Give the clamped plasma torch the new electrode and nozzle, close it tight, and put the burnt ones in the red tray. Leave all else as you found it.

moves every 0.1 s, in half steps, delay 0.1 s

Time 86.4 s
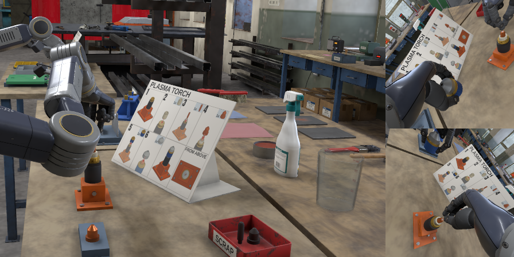C515 R435582561502600505533495594000t515542624i524551625m506551625r490541561l479541555e443562464 L412575618501600500400501506035t516480624i524430625m507431626r489457556l478458551e317545594

R513500423500502500500t500486500i500514500m501515500r500499504e518512438
R517504409500506500500t500482500i501517500m500518500r500499504l500500502
R518514403500510500500i500514499l500500502
R515522404499512502500r500500502
R514526405497514501500l500499501
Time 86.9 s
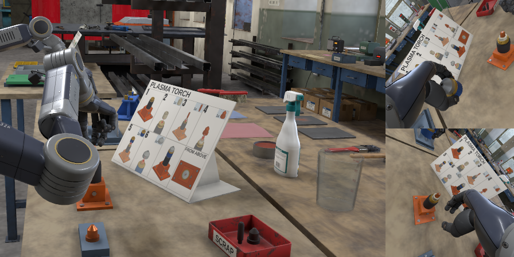C515 R439584539502600505538494592029t515525624i524569625m506569625r490540565l478540558e447567446 L413575618501600500400501506035t516480624i524430625m507431626r489457556l478458551e317545594

R516526406498514499500e488532417
R517526405500514500500l501499501e480530415
R516526406499514502500e472532416
R514530410499514502500e463536420
R514538414498512499500e453538421
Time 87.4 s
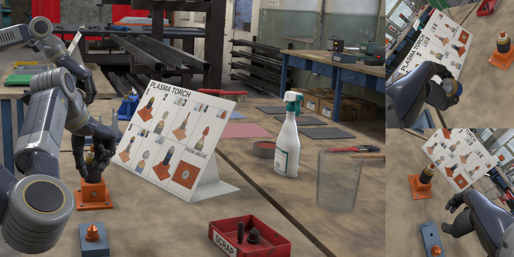C515 R444593512502600505552495585032t515523624i524570625m506570625r490540566l479539559e439579418 L413575618501600500400501506035t516480624i524430625m507431626r489457556l478458551e317545594

R513546423498508499500
R512550435499506502500
R509548451
R504538467
R501520484
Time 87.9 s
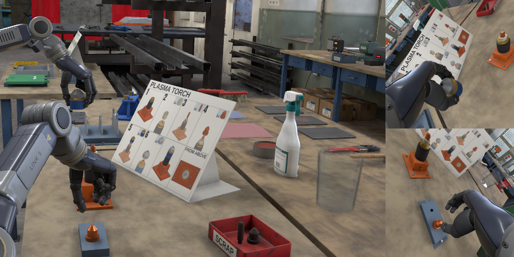C515 R447605496502600504556495583032t515523624i524570625m506570625r490540566l479539559e424589402 L413575618501600500400501506035t516480624i524430625m507431626r489457556l478458551e318545594

hold
hold
hold
R501516498499500497500
R502532497
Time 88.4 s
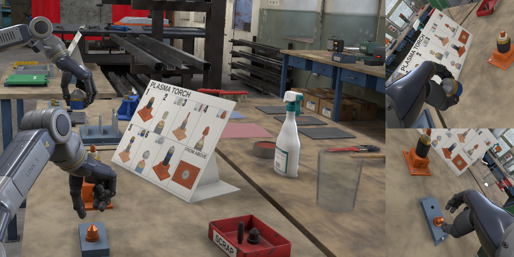C515 R447606496503600504556495583032t515523624i524570625m506570625r490540566l479539559e423590402 L413575618501600500400501506035t516480624i524430625m507431626r489457556l478458551e318545594

R502540497e479514492
R501538498t500504500i500497500m500496500e481512493
R498534499t500505500m500495500e482512496
R498528499t500505500i500497500
R498516499t500504500i500497500m500495500
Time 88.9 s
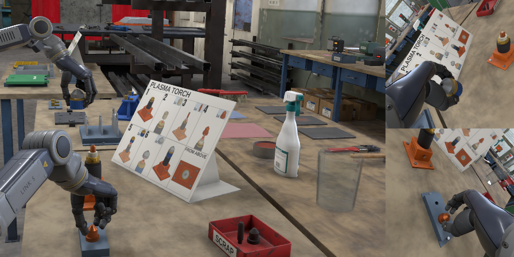C515 R448617496503600503556495583025t515527624i524568625m506566625r490540566l479539559e418593400 L413575618501600500400501506035t516480624i524430625m507431626r489457556l478458551e318545594

Rt500504500i500497500m500495500
Rt500504500i500497500m500495500
R499498497t500499500i500496501m501500500
Rm500501500
Ri500495500
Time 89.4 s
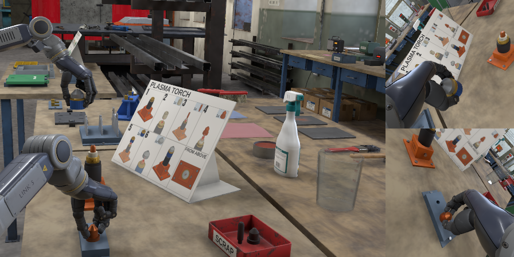C515 R448618496503600504556495583019t515529625i524562626m507563626r490540566l479539559e417594400 L413575618501600500400501506035t516480624i524430625m507431626r489457556l478458551e318545594

Ri500493500
Rt500501500i499497500m500499500
Rt500506499i499498499m500497499r500500499
Rt501508499r500500497l500500497
Ri500498499m500497499
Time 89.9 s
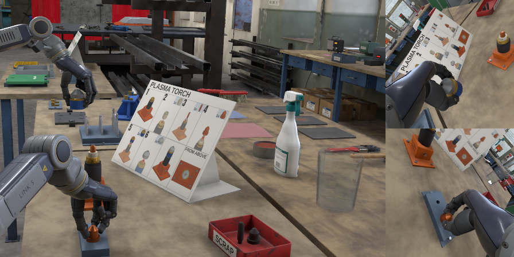C515 R448618496503600503556495583016t515530624i524559626m506562625r490540565l479539559e417594400 L413575618501600500400501506035t516480624i524430625m507431626r489457556l478458551e318545594

R498496499t501508498i499496499m500496499r500500497
R498482499m500495498r500500497l501501498
R498462499t500508498r500500497l501501498
R497440505r500500497l501501498
R496424514500498500500t500509497i500496498m500495498r500500497l500500498
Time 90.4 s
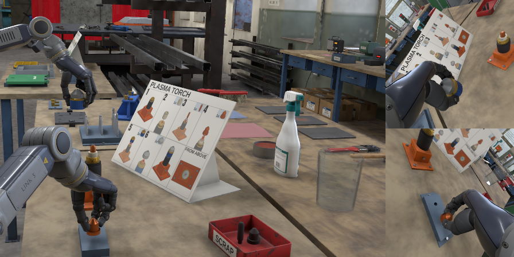C515 R448610496503600504556495583014t515531625i523559626m506562625r490540561l479540555e421592401 L413575618501600500400501506035t516480624i524430625m507431626r489457556l478458551e318545594

R489422536500494500500t500510497i500495498m500494498l500500498e576454545
R486428560500492500500t500511497r500501497l500500498e580448564
R483442579500490500500l500501498e572450581
R480454589500488500500m499493497e560454589
R479458591500486500500t501511497r500501499l500501499e549456592
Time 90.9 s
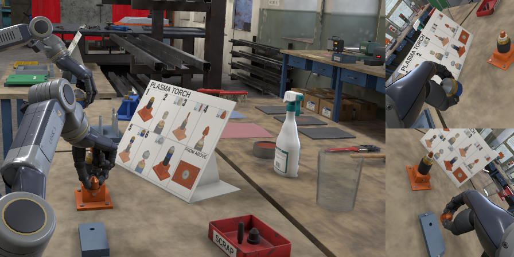C515 R445594511503600503550496587014t515531624i524558625m507562626r490541557l478541552e437581415 L413575618501600500400501506035t516480624i524430625m507431626r489457556l478458551e318545594

R481458592503486499500e537458592
R481460592503486499500e526456594
R481462592500488500500r499501499e518458592
R479468591500488500500e509462588
R481474592503490499500e499466584
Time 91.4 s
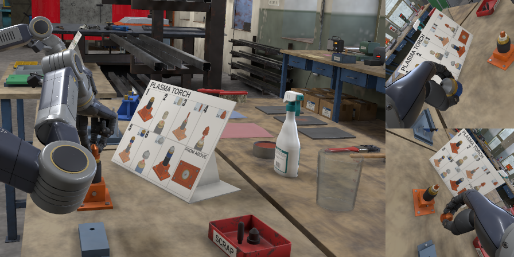C515 R440584537502600503539496592013t515531624i524558625m506562625r490542556l478542551e447569440 L413575618501600500400501506035t516480624i524430625m507431626r489457556l478458551e317545594

R482486590503492499500e492472580
R483496584e487480574
R485506566501498498500e485488559
R489506547
R495506523
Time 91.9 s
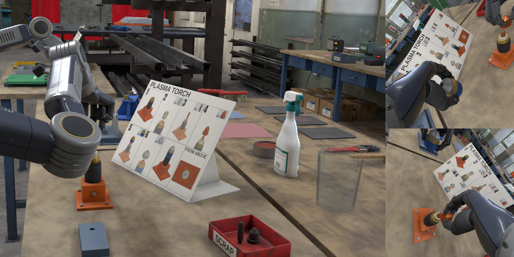C515 R435582561502600503533496594013t515531624i524558625m506562625r490542556l478542551e444561463 L412575618501600500400501506035t516480624i524430625m507431626r489457556l478458551e317545594

hold
hold
R500498496
R499500497
R495508497
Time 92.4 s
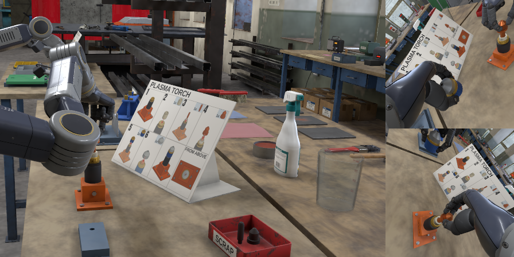C515 R435583562503600504533495594013t515531624i524558625m506562625r490542556l478542551e444561464 L412575618501600500400501506035t516480624i524430625m507431626r489457556l478458551e317545594

R493516496
R493522496
R498524496
R499524497
R500522496
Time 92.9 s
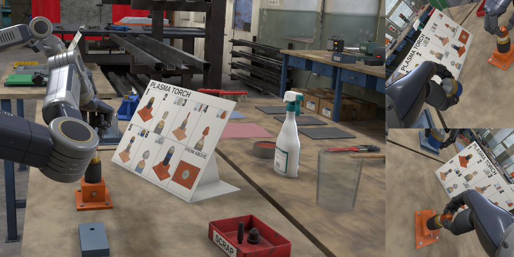C515 R434589562503600504533495594013t515531624i524558625m506562625r490542556l478542551e443565463 L412575618501600500400501506035t516480624i524430625m507431626r489457556l478458551e317545594

R500512496
hold
hold
R498500496498500499500t500506499i499498500m500497499
Rt500499500i500499500m500499500
Rt500498500i500501500m500501500
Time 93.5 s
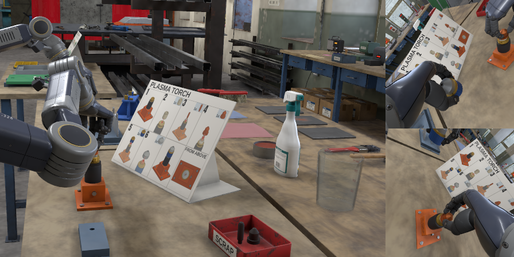C515 R434591562503600504533496594014t515531624i524558625m506562625r490542556l478542551e442566463 L412575618501600500400501506035t516480624i524430625m507431626r489457556l478458551e317545594

R499500497t500497500i500503500m500503500
Rt500497500i500505500m500504500
Rt500494500i500510500m500507500r500499502l500499501 Lt504459484i497521493m498520491
Rt500496500m500505500r501497503l500499503
Rr500499506l500499503
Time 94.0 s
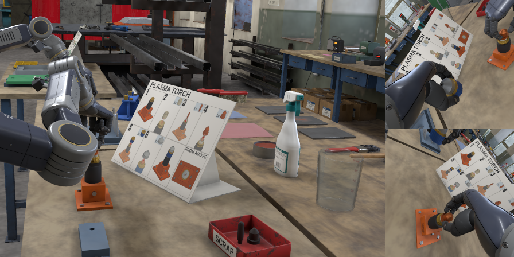C515 R434591562503600503533496594027t515525625i524566625m506568625r490541557l478541552e442566463 L412575618501600500400501506035t516480624i524430625m506431626r489457556l478458551e317545594

Rr500500504l501498506
Ri499501500r500500503
R500484496r500500502l500500503
R500460496r500500502l500500502e506476506
R501442491r500500502e510466504 L504498486500492500500
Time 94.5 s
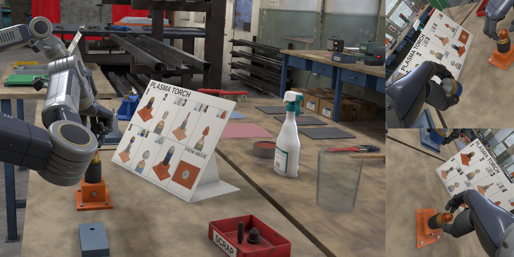C515 R434589562503600503533496594031t515524624i523569625m506570626r490540563l478539558e443563463 L412575618501600500400501506035t516480624i524430625m505431625r489457556l478458551e317545594

R502432478502502501500r500500502e511468497 L511498464500476500500
R511442453502506501500r500500502l501500501e515476479 L520500442500460500500
R520466423500510500500 L526498424500446500500
R525486403500514500500 L531498413500438500500
R527496397500514500500 L535500411500436500500
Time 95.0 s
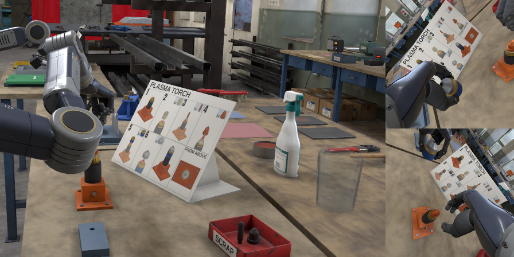C515 R436576553503600504537495593031t515524624i523569625m506570626r490540566l479539560e446559457 L416575608500600500402500478035t516480624i524430625m505431625r489457556l478458551e315542594

R526498398499514502500 L533500412500436500500e561456493
R525500400499514502500 L531500416500436500500e579454486
R525500400499514502500e499518415 L531502416498438499500e596464475
R526498398499514502500e493518413 L532504411498442499500t503459484e607476465
R526498398500514500500e486520416 L533506410500452500500e604486461
